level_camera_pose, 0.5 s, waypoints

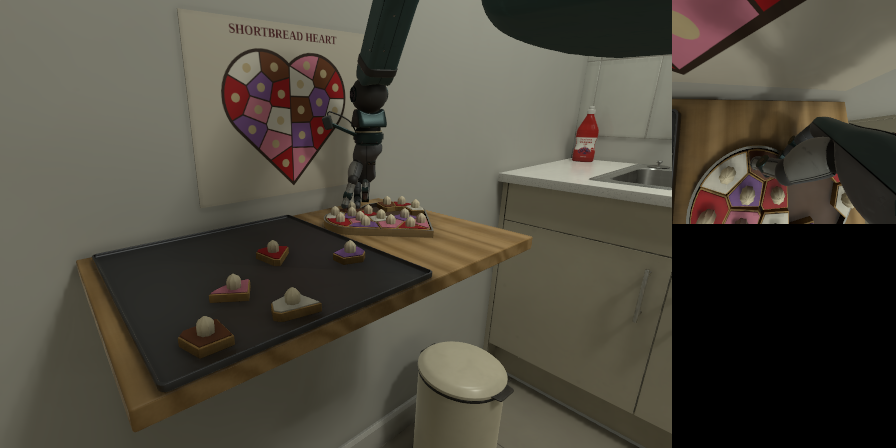R 50 211 810, -7 80 -60, 10 61 79, 0, tips 47 33 122, 20 43 118, 5 40 64. Base. Camera 234, 0 30 96, 100 1 0
R513553453493580440510561579000t500500500i500500500m500500500 B500500500

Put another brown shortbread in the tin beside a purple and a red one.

Rt503499499i500499500
